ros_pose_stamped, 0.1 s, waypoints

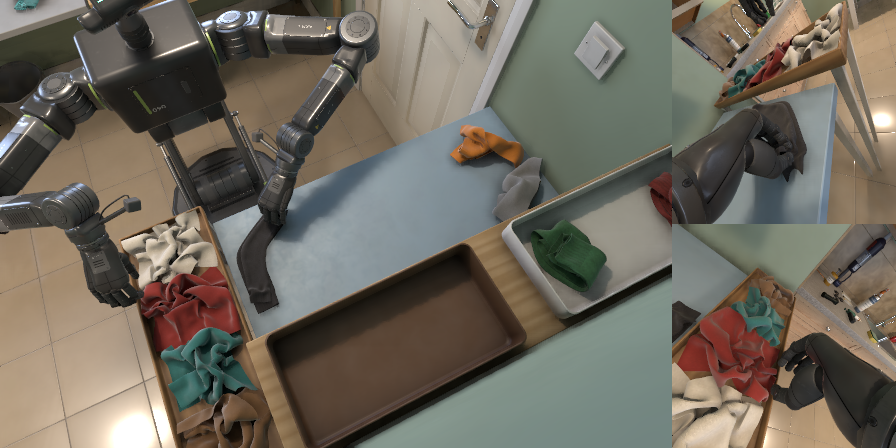R 556 -226 162, 4 0 -100, 99 -13 3, 30, tips 15 24 124, 21 69 125, 4 69 125, -12 70 122, -28 72 110. L 464 116 25, 9 -13 -99, -57 81 -16, 3, tips 15 -38 123, 20 -55 126, 4 -56 125, -13 -58 123, -30 -60 111. Base. Camera 977 85 1043, -37 15 -92, 44 90 -3
right_pose: {position: {x: 0.5557, y: -0.2256, z: 0.1619}, orientation: {x: 0.752, y: 0.659, z: 0.013, w: 0.012}}
right_gripper: {position: 0.0298}
right_thumb: {thumb_x: 0.0151, thumb_y: 0.0243, thumb_z: 0.1240}
right_index: {index_x: 0.0209, index_y: 0.0690, index_z: 0.1250}
right_middle: {middle_x: 0.0042, middle_y: 0.0692, middle_z: 0.1253}
right_ring: {ring_x: -0.0125, ring_y: 0.0700, ring_z: 0.1217}
right_little: {little_x: -0.0277, little_y: 0.0718, little_z: 0.1096}
left_pose: {position: {x: 0.4639, y: 0.1161, z: 0.0248}, orientation: {x: -0.301, y: 0.950, z: -0.076, w: 0.026}}
left_gripper: {position: 0.0029}
left_thumb: {thumb_x: 0.0148, thumb_y: -0.0378, thumb_z: 0.1232}
left_index: {index_x: 0.0201, index_y: -0.0550, index_z: 0.1258}
left_middle: {middle_x: 0.0036, middle_y: -0.0563, middle_z: 0.1253}
left_ring: {ring_x: -0.0134, ring_y: -0.0579, ring_z: 0.1230}
left_little: {little_x: -0.0296, little_y: -0.0599, little_z: 0.1106}
base: {forward: 0.0000, left: 0.0000, turn_left: 0.000}

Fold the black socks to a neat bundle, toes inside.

right_pose: {position: {x: 0.5555, y: -0.2257, z: 0.1615}, orientation: {x: 0.752, y: 0.659, z: 0.013, w: 0.012}}
right_thumb: {thumb_x: 0.0152, thumb_y: 0.0242, thumb_z: 0.1240}
right_index: {index_x: 0.0210, index_y: 0.0691, index_z: 0.1250}
right_middle: {middle_x: 0.0042, middle_y: 0.0695, middle_z: 0.1253}
right_ring: {ring_x: -0.0125, ring_y: 0.0701, ring_z: 0.1217}
right_little: {little_x: -0.0276, little_y: 0.0720, little_z: 0.1096}
left_pose: {position: {x: 0.4630, y: 0.1187, z: 0.0248}, orientation: {x: -0.301, y: 0.950, z: -0.076, w: 0.026}}
left_gripper: {position: 0.0451}
left_thumb: {thumb_x: 0.0148, thumb_y: -0.0138, thumb_z: 0.1242}
left_index: {index_x: 0.0211, index_y: -0.0780, index_z: 0.1248}
left_middle: {middle_x: 0.0046, middle_y: -0.0753, middle_z: 0.1253}
left_ring: {ring_x: -0.0124, ring_y: -0.0769, ring_z: 0.1220}
left_little: {little_x: -0.0277, little_y: -0.0763, little_z: 0.1098}
base: {forward: -0.0010, left: -0.0009, turn_left: 0.000}
